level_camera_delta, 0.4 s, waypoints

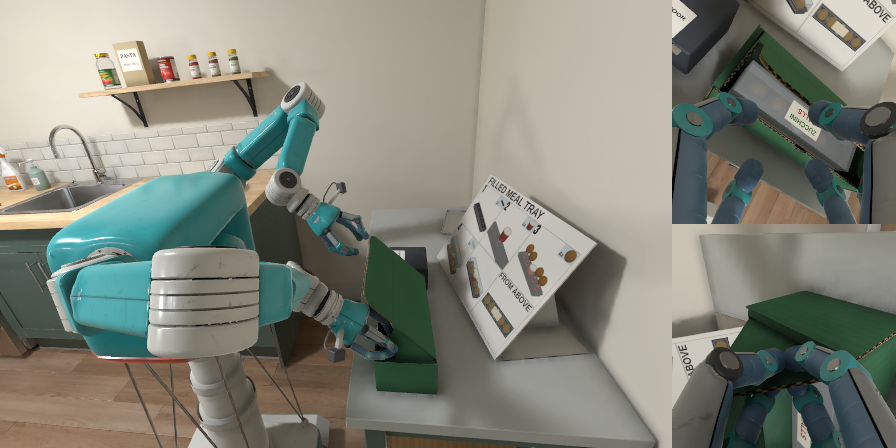R 51 478 466, 76 65 -11, -33 52 78, 0, tips 0 -7 122, 8 0 123, 0 6 123, -6 0 123. L 8 376 691, 71 69 -13, 67 -72 -17, 46, tips 0 30 123, 30 0 123, 0 -30 123, -30 0 123. Base. Camera 584, -4 42 91, 99 11 0

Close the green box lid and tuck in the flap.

R501501500500500500499t501523483i463501464m502466468r535501467 L509482430549546496501t500500500i500500500m500500500r500500500 B500500500
